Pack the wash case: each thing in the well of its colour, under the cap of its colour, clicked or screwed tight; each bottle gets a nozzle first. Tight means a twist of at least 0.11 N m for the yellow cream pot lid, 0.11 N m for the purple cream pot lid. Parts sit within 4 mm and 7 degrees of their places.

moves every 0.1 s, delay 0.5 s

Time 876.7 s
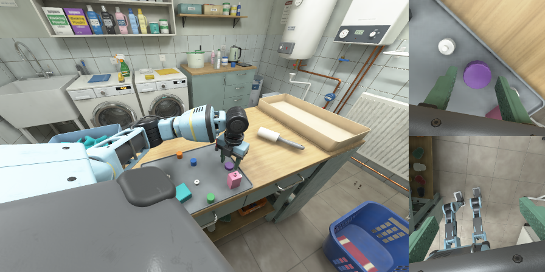C538 R581533243500600500569500427110e610515182 L525611348502600499579498439052e448570349 E547538

L500500500500500500460
L500500500500500500490
L500500500500500500490
L500500500500500500490
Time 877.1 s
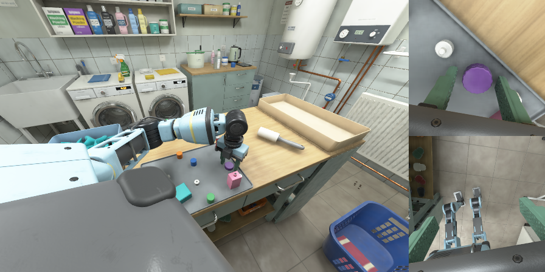C538 R581533243500600500569500427110e610515182 L525613348502600499579498439052e448571349 E547538

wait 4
L498493502500499500500
L494485505500496500500
L483477514500488500500
L471472523500479500500
L461474531499473501500
L454480536499469501500e461482500
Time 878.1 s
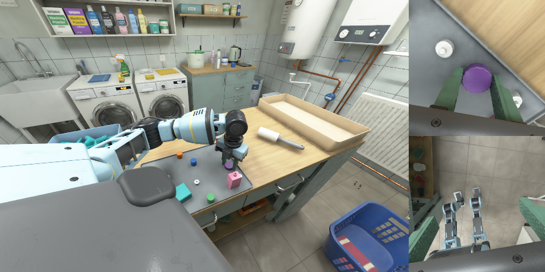C538 R581533243500600500569500427110e610515182 L525613348502600499579498439038e448571349 E547538

L451485539500466500500
L450488539500465500500
L450492539500465501500
L450494540500465501500
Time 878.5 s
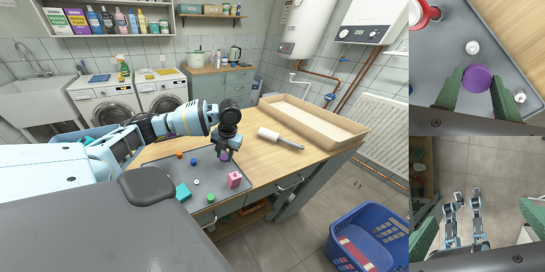C538 R581533243500600500569500427110e610515182 L518604354502600500589498454038e441567350 E547538

L449496540501465500500
L449499540501465500500
L450502539500466500500
L452505538500467501500
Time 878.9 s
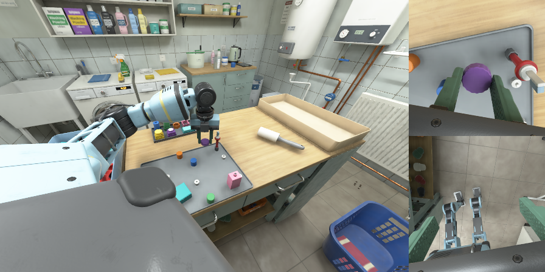C538 R581533243500600500569500427110e610515182 L497597371502600499600498503038e424560349 E547538

L459508533501471501500
L467512526501477501500
L478513517501485500500
L488513509500492500500
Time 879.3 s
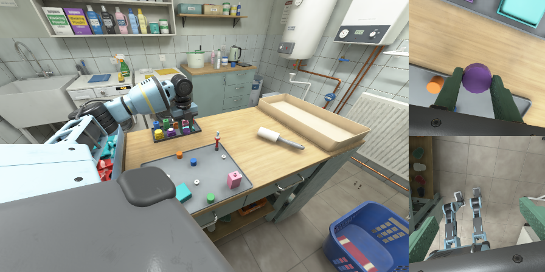C538 R581533243500600500569500427110e610515182 L475595389502600500584498554038e411555345 E547538

L496508503
L500503501
hold
hold
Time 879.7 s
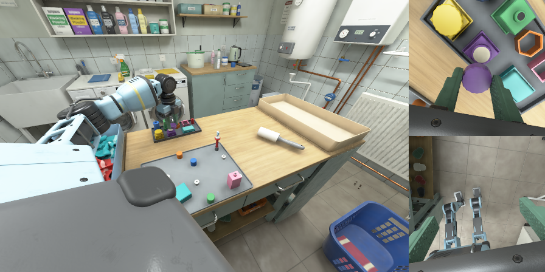C538 R581533243500600500569500427110e610515182 L456599403502600500553499585038e408554343 E547538

L500503500
L500505500
L500506500
L500506499
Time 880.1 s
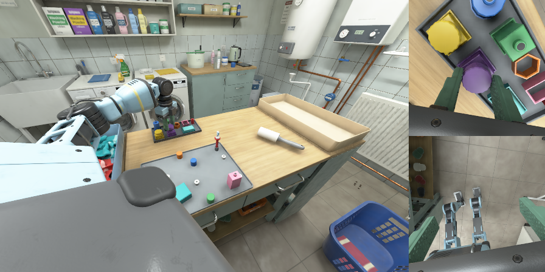C538 R581533243500600500569500427110e610515182 L453602406502600500546499589038e407554343 E547538

L500504499
L500501500
hold
hold
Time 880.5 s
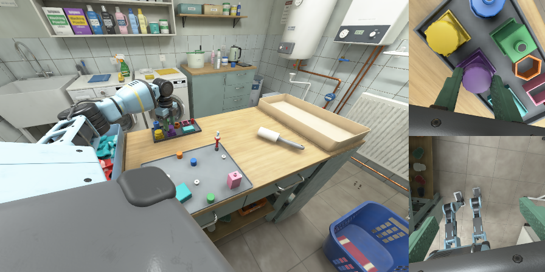C538 R581533243500600500569500427110e610515182 L453604406502600500547499589038e407555343 E547538

L500501500500508500500
L500502500500524500500
L500502500500536500500
L500502500500540500500
L500502500500540500500
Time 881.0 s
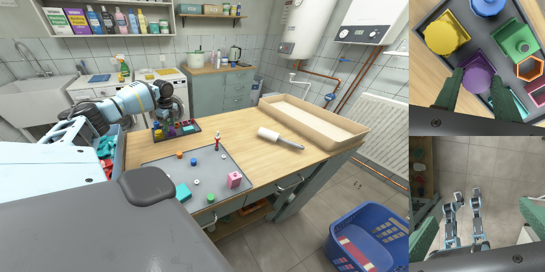C538 R581533243500600500569500427110e610515182 L453605406502600500547499588038e407555343 E547538

L500502500499540500500
L500502500499540500500
L500502500500540500500
L500502500500539500500
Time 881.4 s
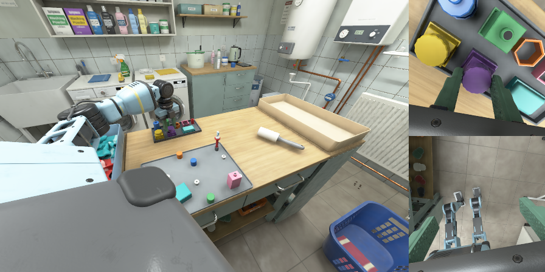C538 R581533243500600500569500427110e610515182 L453605406502600501577498564038e407555343 E547538

L500502500500540500500
L500502500499540501500
L500502500499540501500
L500502500500540500500
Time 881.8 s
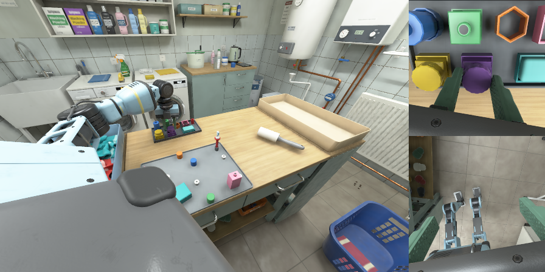C538 R581533243500600500569500427110e610515182 L453605406502600501600498509038e407555343 E547538

L499502500500540500500
L499502500500540500500
L500502500500540501500
L500502500500539501500
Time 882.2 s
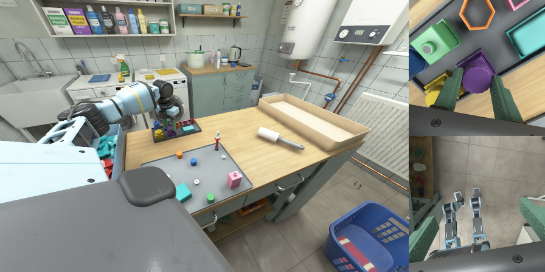C538 R581533243500600500569500427110e610515182 L454605406502600500588498452038e407555343 E547538

L500502501500540500500
L499502500500540500500
L499502500501540501500
L500502500500540500500
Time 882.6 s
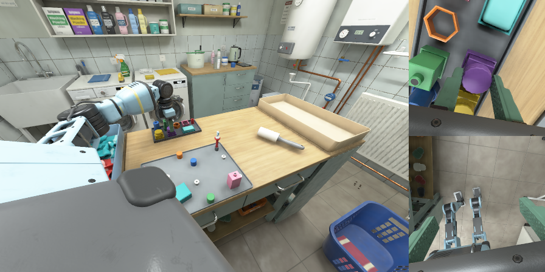C538 R581533243500600500569500427110e610515182 L453605406503600500545499411038e407555343 E547538

L500502501500540500500
L500501501500540500500
L499501500501540500500
L499502500501540500500
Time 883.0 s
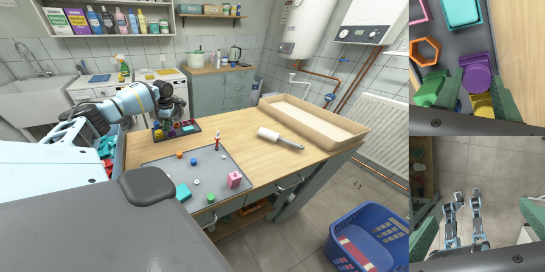C538 R581533243500600500569500427110e610515182 L453605406502600500487500401038e407556343 E547538

L500502501500540500500
L500502501500539500500
L500501500501539500500
L500502500501540500500
